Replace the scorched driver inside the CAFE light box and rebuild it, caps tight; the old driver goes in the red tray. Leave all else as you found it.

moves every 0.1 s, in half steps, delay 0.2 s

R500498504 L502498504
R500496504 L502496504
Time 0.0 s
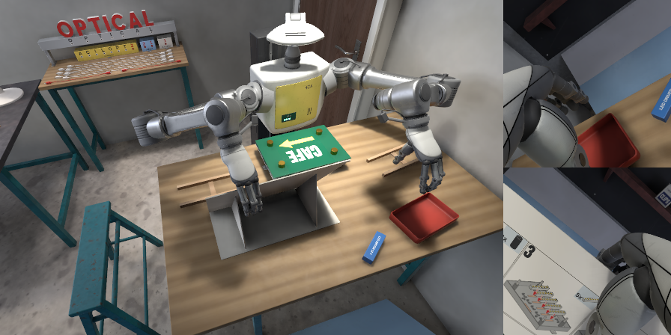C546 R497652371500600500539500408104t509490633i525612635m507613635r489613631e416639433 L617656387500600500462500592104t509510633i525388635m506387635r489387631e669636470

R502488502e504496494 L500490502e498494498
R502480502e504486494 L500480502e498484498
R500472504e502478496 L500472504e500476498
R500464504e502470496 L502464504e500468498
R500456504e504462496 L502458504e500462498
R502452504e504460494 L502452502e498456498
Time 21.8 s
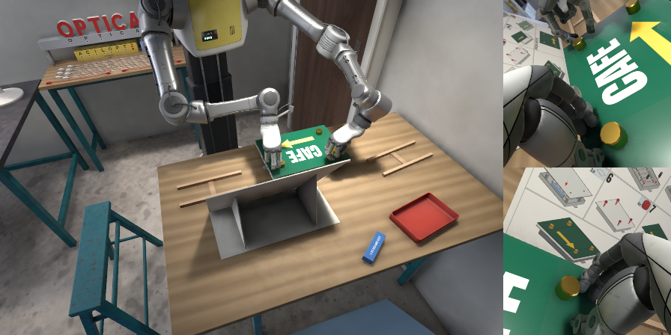C546 R521687438500600500504500400028t515530634i526576636m507572635r489543571e430641464 L579687444500600500593500537026t515472634i525430635m506429634r489457571e583613532

R561498508i501484497 L481500558t503485499
R552496494i499483497m501497500 L496498554t504479498
R534498472i499490498m503486497 L519496540t504480498
R505498453i500500501m501488497e509478486 L541498522t501495499
R485498450i500504501m501496499e489482480 L545500504t500502501
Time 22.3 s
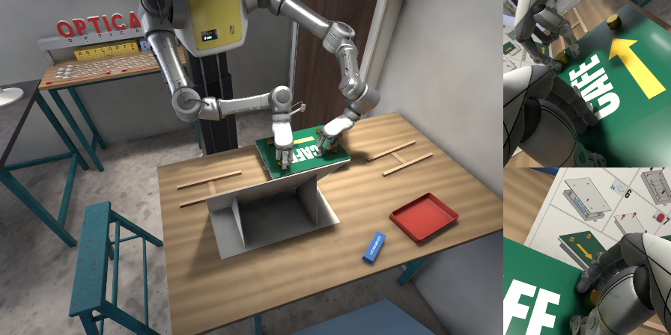C546 R532686439499600500504500400031t515529634i525571634m506581637r489543571e442639467 L575686456500600500593500537030t515473635i525427636m507427636r489457571e592615547

R465500464i500505501m500501500 L539498479t499505501
R454498484m500502501 L529496464
R442500492m500502501 L525496451m497508498
R441498493t502510499 L518500447t500501500m496519496
R455500511t502513498 L499498448m497522494
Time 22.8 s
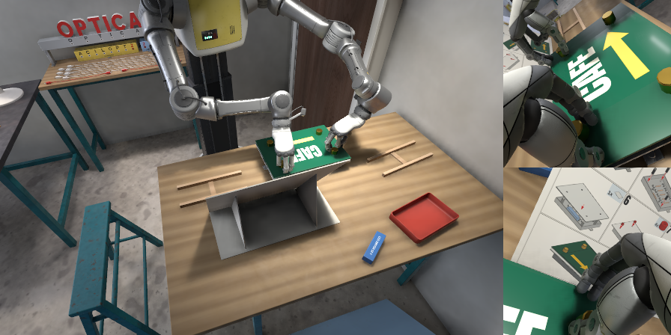C546 R530686431500600500505500400036t513520635i525572635m507572635r489543571e439637464 L585686456498600500593502536035t515470634i525427636m511411639r489457571e590614543

R474502534t501507499 L478500457i496514498
R495498552t500501500e496510507 L459498481i499509498m500499500e486496483
R510496557t500498501 L452494505i500502500m501495502
R529496541 L459492526i501499500
R543498522i501498500 L470496541
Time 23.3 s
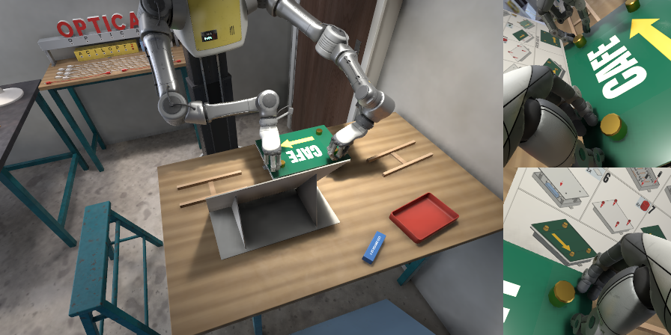C546 R520687436500600500505500400026t515531634i525573635m507573635r489543571e429640463 L582687443499600500593500537025t515471634i525429635m506432633r489457571e581612530

R556498512i502491499 L477500551
R559498509i502484499 L481500558t503485498i500499500
R551496495i500484498m501496499 L495496552t504479497
R532498472m501486497 L519496540t503481497
R505500453i500501500m500488497e509478486 L541498522t501495499
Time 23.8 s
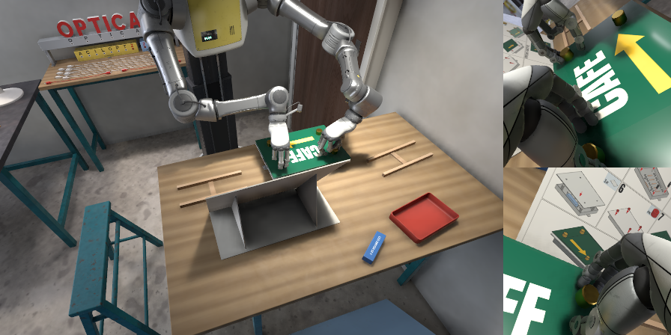C546 R530686439499600499503499400035t515529634i526576636m506585638r489543571e440639466 L575687453501600500593499537040t513483635i526428635m507427635r489457571e591615544

R485500450i500504501m500497499 L545500504t499503501
R465500464m500501501 L540498481
R454496484i500502500m500503501 L529496464
R442498492 L525496451
R439500492t502509499 L518500447m495518496
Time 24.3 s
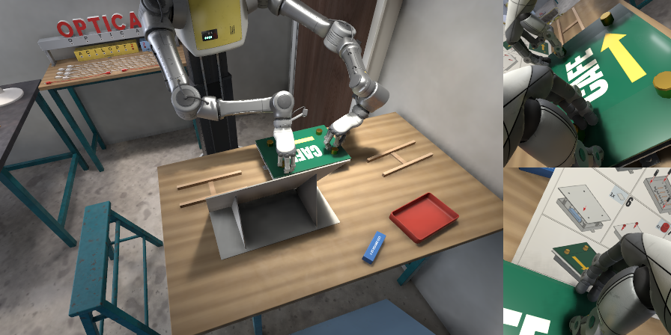C546 R532686431500600500505500400028t515527635i526572636m507571635r489543571e441636464 L584687458499600500593501537030t515470634i526427635m510421636r489457571e592614546

R455502511t502513498 L498498446m496522495
R473502529e475510500 L481500457i495514498m499513496
R488498531t500501500 L480498480i497510498m500501500
Rt500498500 Li499502500m501496502
Li501498501m501495502
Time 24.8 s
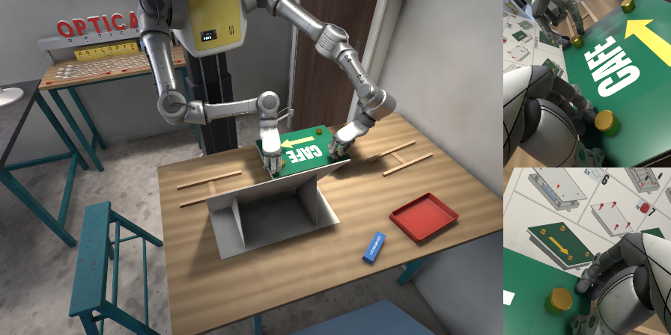C546 R520687432500600500505500400026t515531634i526572635m507573636r489543571e429639463 L584687444499600500593501537026t515471634i526426635m506432633r489457571e581612530

hold
hold
Lm500499500
R499498499 L496498501
R499498499 L496498501
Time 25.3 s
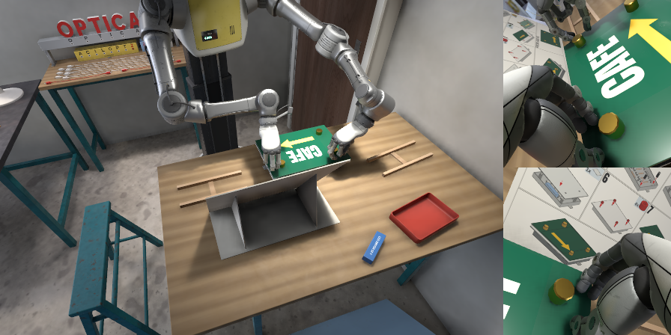C546 R519687435500600500505500400028t515529634i526572635m507573636r489543571e429640463 L583687444500600500593500537028t515471634i526427636m507428635r489457571e581613530

L496496501
hold
hold
hold
R505498523 L476496504e499498499
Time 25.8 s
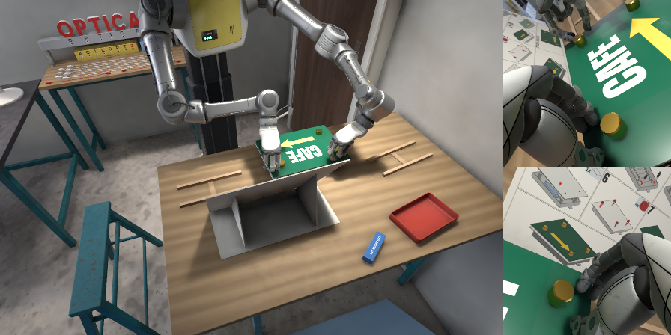C546 R520687434500600500505500400028t515529634i526572635m507573636r489543571e429639463 L583687444500600500593500537028t515471634i526427636m507427635r489457571e580612529

R515498544 L457496508e510502513
R529498539 L457498525
R542498523 L470498541
R556498515i501493499 L478498552
R558498511i501487499 L481500563t502488499
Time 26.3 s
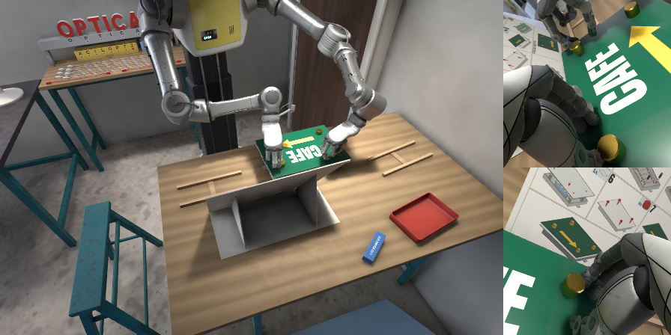C546 R523687439500600499503499400033t515529634i524582636m507573636r489543571e432640465 L576686445501600499593500537035t514478635i526427636m507427635r489457571e584613534

R545496495i499488498m501495499 L494496559t503479498
R527498471i500496499m501487497 L516494543t503480498
R502500451i500501500m500490497 L538498519t501494499
R484500449m500497499e490484481 L547502499t500502500
R467500466i500503501m500501501e472492480 L541500479t499505501
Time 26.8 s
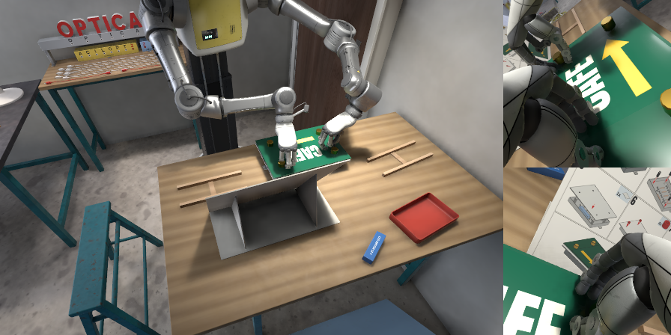C546 R534686436499600500505500400026t515528634i526570635m507572635r489543571e443637467 L578686459500600499593500537024t516467633i526427636m507427635r489457571e593615548

R458498482 L530496468
R456498489m500502501 L526498464m497509499
R462500489t501509499 L515500469m496519497
R484498510t503516499 L488496481i497506499m497522495
R504494530500506500500t503518499 L465496495i495511498m499518495e508498509
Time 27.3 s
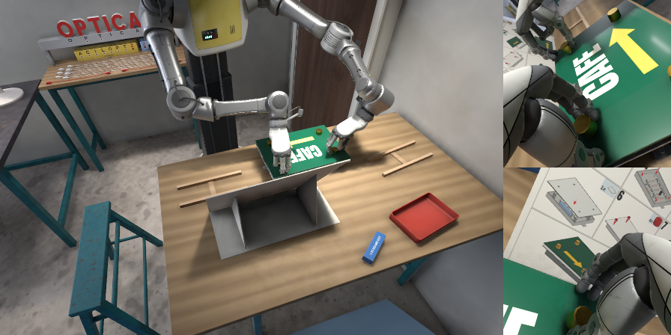C546 R527686431500600500504500400040t513516635i526573636m507572636r489543571e437637463 L585686453498600500593502536039t515472634i529419637m507414638r489457571e588614539

R509494530500544500500t503517498 L469496505i497510498m500509497
R507494518500576500500t503514498 Li499503499m501501499
R503494509499560501500e567500535 L497496506i501499501m501494502
Rt502509498 Li501497501m501493502
Lm501494502
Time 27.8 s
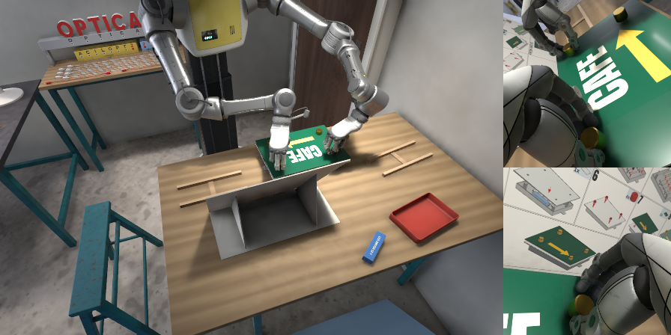C546 R527686435501600501470501404026t515530634i526573636m507573636r489543571e444640469 L580686451500600500593500537025t515472635i525430635m506433633r489457571e588613540

Rt501504499i500497500m500497500 Lt501497500i500502500m500500501
Rt500501500i500494500m500494500 Lt501494500i500506500m500505500
R497498500t500501500i500494500 Lt500498500
Rt500503499i500499499m500499499 Li500505500m500505500
Rt501510498i499498499m500498498r500500498 Lt501492498i500502499m500501499r500500499
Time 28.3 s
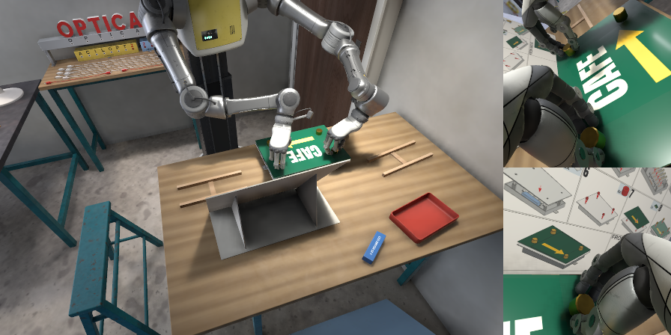C546 R527686435500600500466500406023t515530635i526569636m507569636r489543571e447639470 L581686451500600500593500537024t515470635i526431636m507431635r489457571e588613540

Rt502518495i499494498m499494497r500500497 Lt502483496i499505498m500504498r500500497
Rt502523493i499491497m499491496r500500497 Lt503475492i498508496m499507496
Rt502522493r500500497 Lt502477493r500500497
R496496499500496500500t502522493i499491497r500500497 L493496501500496500500t502477493i499510497m499509497r500500497
R496496499500472500500t502522493m500492497r500500497 L494496500500474500500t502478493i499510497m500509497r500500497
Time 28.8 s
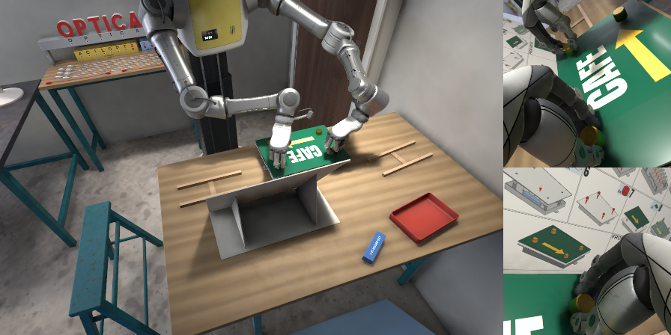C546 R527686435500600500466500406019t516532634i526567635m506567634r489543568e447639471 L581686451500600500593500537019t516468634i525434635m506433635r489457569e588613540

R496496499499442499500t502522493r500500497 L494496500500448500500t502478493r500500497
R496496499499414499500t502522493r500501497e417482449 L496496501500426500500t502477492r500499497
R496498499500396500500t502522493r500501497 L496498501499410499500t502477492r500499497
R496498499500390500500t502522493r500501497 L496498501499406499500t502478493m500509496r500499497e520526567
R496496499501390499500t502522493r500501498 L494498500497406500500t502478493e499554557
